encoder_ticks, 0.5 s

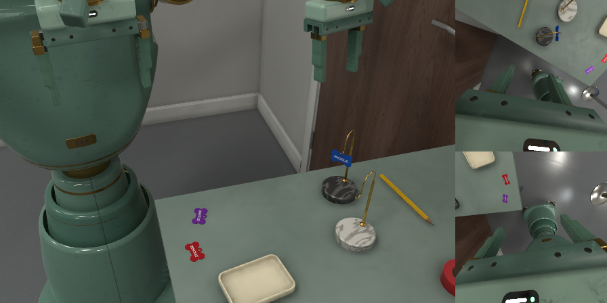R joints 128 6 -90 90 -100 114 -132, 409 40 268, 0 0 -100, 0 -100 0, 110. L joints 27 114 -11 121 136 -90 61, 384 439 201, 16 1 -99, 16 -99 2, 65. Torso joints 273. Camera 978 -9 570, -74 30 -61, 38 92 0
3507,2115,1029,3077,916,3342,545,110,2352,3344,1921,3424,3591,1019,2742,65,273

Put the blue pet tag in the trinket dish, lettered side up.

3506,2115,1028,3076,916,3341,545,110,2269,3308,1986,3532,3326,1181,3033,37,273
